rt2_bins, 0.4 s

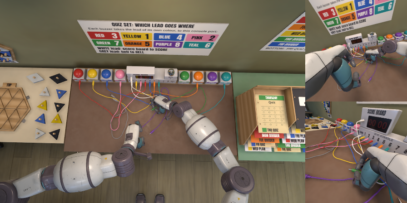R 850 -18 1, -24 36 -90, 84 55 -1, 0, tips 24 46 133, 27 71 135, 9 56 79. L 665 49 256, 1 -29 -96, -97 -24 6, 10, tips 24 -36 133, 26 -80 135, 9 -55 93. Base. Camera 627 -4 1236, 22 0 -98, 2 -100 1

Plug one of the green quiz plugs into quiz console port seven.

0 130 123 154 128 128 128 255 127 122 131 127 133 131 128 128 127 128 128 128 128 128 128 232 128 128 128 128 128 128 128 128 128 128 128 128
